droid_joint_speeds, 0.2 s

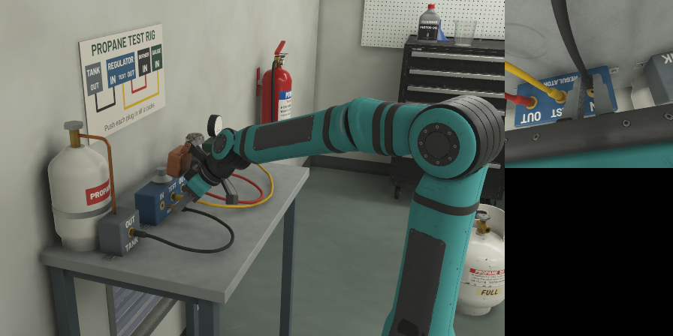R joints 21 -8 120 30 35 -47, 661 -161 904, 64 7 -76, -10 99 0, 13. Camera -22 906 1499, 39 -85 -36, -91 -42 1

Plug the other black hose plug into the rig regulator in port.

[-0.03, 0.05, -0.05, -0.02, -0.02, 0.05, 1.00]
